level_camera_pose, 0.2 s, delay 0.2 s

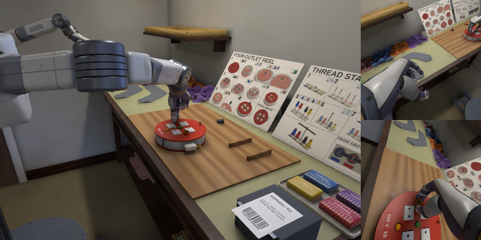R -20 353 849, 0 100 0, 5 0 100, 14, tips 15 31 124, 24 59 125, 7 61 126, -10 42 56, -22 41 51. L -481 195 1263, 10 93 -36, -95 -2 -32, 27, tips 15 -14 124, 21 -77 125, 6 -34 76, -9 -32 67, -20 -34 61. Base. Camera 1225, 0 39 92, 100 0 0
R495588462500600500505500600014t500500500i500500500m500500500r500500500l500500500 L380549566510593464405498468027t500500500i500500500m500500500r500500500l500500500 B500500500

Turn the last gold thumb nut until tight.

R495588462499600499555501583000t501512496i499494498m499491496r500502499l501499500 Ll501500501
